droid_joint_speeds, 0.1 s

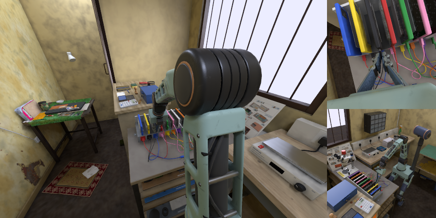R joints 6 12 3 110 1 36 -4, 559 -25 931, 37 0 -93, 0 -100 0, 6. Torso joints 227. Base. Camera 6 106 1390, 83 -27 -48, -31 -95 0

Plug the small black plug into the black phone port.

[0.00, 0.06, 0.00, -0.06, 0.00, 0.01, 0.00, 1.00, 0.000, 0.000, 0.000, 0.00]
